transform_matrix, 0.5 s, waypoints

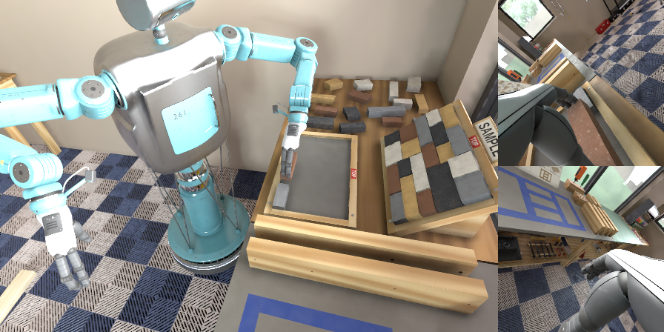R 380 -475 164, 0 0 -100, 91 -42 0, 96, tips 15 -12 123, 21 106 124, 4 106 125. L 442 157 60, 4 -9 -100, -50 86 -10, 96, tips 15 20 119, 22 -113 120, 4 -113 122. Base. Camera 919 -395 715, -58 46 -67, 68 72 -10
right matrix: 0.423 0.906 0.001 0.380 0.906 -0.423 -0.005 -0.475 -0.004 0.003 -1.000 0.164; gripper: 0.096; thumb: 0.015 -0.012 0.123; index: 0.021 0.106 0.124; middle: 0.004 0.106 0.125
left matrix: -0.863 -0.504 0.045 0.442 -0.505 0.859 -0.086 0.157 0.005 -0.096 -0.995 0.060; gripper: 0.096; thumb: 0.015 0.020 0.119; index: 0.022 -0.113 0.120; middle: 0.004 -0.113 0.122
base: 0.000 0.000 0.000

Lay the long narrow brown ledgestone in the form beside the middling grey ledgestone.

left matrix: -0.863 -0.504 0.043 0.439 -0.506 0.858 -0.087 0.152 0.007 -0.097 -0.995 0.033; thumb: 0.015 -0.006 0.124; index: 0.021 -0.095 0.125; middle: 0.005 -0.102 0.124
